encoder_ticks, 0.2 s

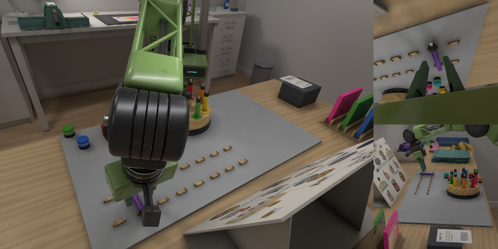R joints -3 64 43 -9 88 151, 1091 12 46, -26 -17 -95, 55 -84 0, 34. Torso joints 575. Base. Camera 1386 93 442, -82 3 -57, -1 100 6
2017,2781,2541,1946,3049,3768,34,575,0,0,2048

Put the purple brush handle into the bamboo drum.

2019,2778,2571,1945,3020,3770,28,575,0,0,2048
